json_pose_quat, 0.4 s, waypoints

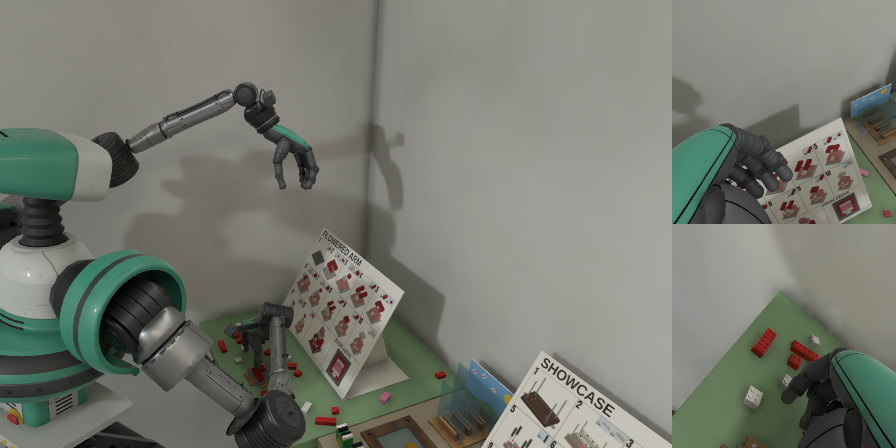R 445 -108 37, 4 9 -100, 48 87 10, 36, tips 15 12 124, 15 83 126, 6 44 74, -10 41 66, -21 39 59. L 509 -197 500, -27 -22 -94, -82 57 10, 45, tips 15 -17 124, 21 -77 125, 4 -77 125, -13 -77 122, -28 -80 109. Base. Camera -428 -862 878, 79 47 -38, 52 -85 3
{"right": {"position": [0.445, -0.108, 0.037], "rotation": [0.008, 0.247, 0.968, 0.047], "gripper": 0.036, "thumb": [0.015, 0.012, 0.124], "index": [0.015, 0.083, 0.126], "middle": [0.006, 0.044, 0.074], "ring": [-0.010, 0.041, 0.066], "little": [-0.021, 0.039, 0.059]}, "left": {"position": [0.509, -0.197, 0.500], "rotation": [0.176, 0.464, -0.868, 0.034], "gripper": 0.045, "thumb": [0.015, -0.017, 0.124], "index": [0.021, -0.077, 0.125], "middle": [0.004, -0.077, 0.125], "ring": [-0.013, -0.077, 0.122], "little": [-0.028, -0.080, 0.109]}, "base": [0.000, 0.000, 0.000]}

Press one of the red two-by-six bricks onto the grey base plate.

{"right": {"position": [0.447, -0.103, 0.015], "rotation": [0.010, 0.247, 0.968, 0.049], "gripper": 0.037, "thumb": [0.015, 0.011, 0.124], "index": [0.015, 0.082, 0.126], "ring": [-0.010, 0.041, 0.065]}, "left": {"gripper": 0.046, "index": [0.021, -0.078, 0.125], "little": [-0.028, -0.079, 0.109]}}
